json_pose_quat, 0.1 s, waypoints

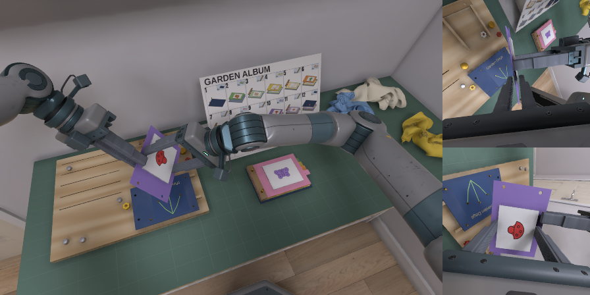R 591 178 981, 34 74 -58, 24 52 82, 89. L 576 234 1025, -24 -52 -82, -34 -75 57, 16. Base. Camera 223 143 1522, 54 -19 -82, -32 -95 1
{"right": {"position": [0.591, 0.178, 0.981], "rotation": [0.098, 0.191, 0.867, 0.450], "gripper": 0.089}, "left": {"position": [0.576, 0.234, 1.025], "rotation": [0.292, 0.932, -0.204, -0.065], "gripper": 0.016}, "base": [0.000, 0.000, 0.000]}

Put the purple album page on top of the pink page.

{"right": {"position": [0.592, 0.178, 0.982], "rotation": [0.101, 0.194, 0.866, 0.449], "gripper": 0.070}, "left": {"position": [0.581, 0.244, 1.043], "rotation": [0.292, 0.932, -0.204, -0.067]}}
